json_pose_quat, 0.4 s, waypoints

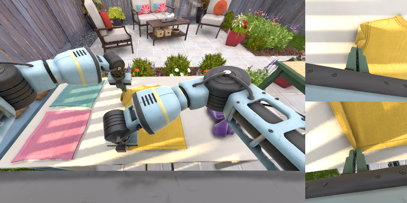R 324 118 819, 1 7 -100, 3 -100 -7, 5. L 636 171 859, 20 4 -98, 2 -100 -3, 3. Base. Head 0 52. Camera 190 0 1303, 62 0 -78, 0 -100 0
{"right": {"position": [0.324, 0.118, 0.819], "rotation": [0.034, -0.999, -0.015, -0.006], "gripper": 0.005}, "left": {"position": [0.636, 0.171, 0.859], "rotation": [0.017, -0.995, -0.010, -0.100], "gripper": 0.003}, "base": [0.000, 0.000, 0.000], "head": [-0.001, 0.899]}

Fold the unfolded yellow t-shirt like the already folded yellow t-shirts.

{"right": {"position": [0.325, 0.104, 0.827], "rotation": [0.076, -0.997, -0.015, -0.003], "gripper": 0.007}, "left": {"position": [0.637, 0.135, 0.885], "rotation": [0.041, -0.992, -0.012, -0.117], "gripper": 0.000}, "head": [0.001, 0.898]}
